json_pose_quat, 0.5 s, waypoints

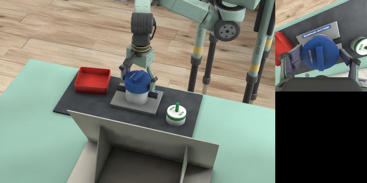R 728 -152 93, 0 0 -100, 14 99 0, 105. Camera 1892 395 1114, -70 -33 -64, -46 89 4
{"arm": {"position": [0.728, -0.152, 0.093], "rotation": [0.001, -0.072, -0.997, 0.000], "gripper": 0.105}}

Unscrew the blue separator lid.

{"arm": {"position": [0.729, -0.152, 0.094], "rotation": [0.001, -0.582, -0.813, 0.000]}}
